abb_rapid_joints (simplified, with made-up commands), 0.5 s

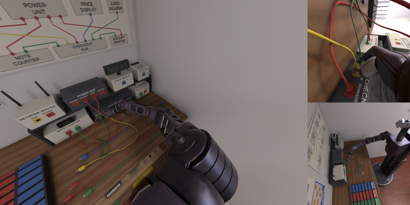R joints 37 37 -38 65 88 -35 -108, 637 -227 43, 73 -11 -67, 16 99 2, 4, tips 12 27 104, 13 50 105, 5 38 53, -9 36 47, -18 35 43. Torso joints 699. Base. Head -52 45. Camera 101 -67 623, 43 -56 -71, -79 -61 0
MoveAbsJ [37.1,36.8,-37.9,65.0,88.4,-35.0,-108.4], v10, fine, tool0;
g_MoveTo 4.0;
Set_thumb [12.4,27.5,104.1];
Set_index [13.3,50.3,105.4];
Set_middle [5.3,37.9,52.7];
Set_ring [-8.9,35.9,46.9];
Set_little [-18.4,35.2,42.8];
Set_torso [698.8];
Set_base [0.0,0.0,0.0];
Set_head [-52.0,44.9];

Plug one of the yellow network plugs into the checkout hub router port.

MoveAbsJ [39.0,36.6,-38.9,63.4,87.9,-37.3,-110.1], v20, fine, tool0;
g_MoveTo 0.0;
Set_thumb [14.7,39.5,100.6];
Set_index [14.8,39.3,101.9];
Set_ring [-9.0,36.1,46.6];
Set_little [-17.9,34.4,42.9];
Set_base [0.0,0.2,0.0];
Set_head [-51.9,44.9];
